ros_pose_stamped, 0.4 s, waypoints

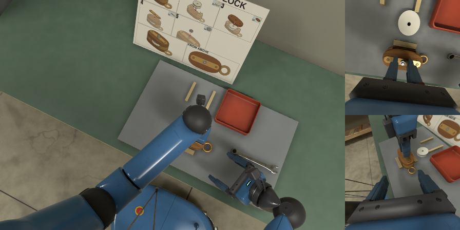R 394 -67 119, 21 77 -60, 97 -26 0, 80. L 450 64 78, 0 0 -100, 0 -100 0, 26. Base. Camera 279 55 950, 23 10 -97, 44 -90 1
right_pose: {position: {x: 0.3938, y: -0.0673, z: 0.1192}, orientation: {x: -0.710, y: -0.544, z: -0.356, w: 0.272}}
right_gripper: {position: 0.0800}
left_pose: {position: {x: 0.4496, y: 0.0639, z: 0.0778}, orientation: {x: 1.000, y: 0.000, z: -0.001, w: 0.000}}
left_gripper: {position: 0.0256}
base: {forward: 0.0000, left: 0.0000, turn_left: 0.000}

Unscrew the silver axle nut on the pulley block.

right_pose: {position: {x: 0.3938, y: -0.0674, z: 0.1192}, orientation: {x: -0.710, y: -0.544, z: -0.356, w: 0.272}}
left_pose: {position: {x: 0.4479, y: 0.0629, z: 0.0785}, orientation: {x: 1.000, y: 0.000, z: -0.001, w: 0.000}}
left_gripper: {position: 0.0000}
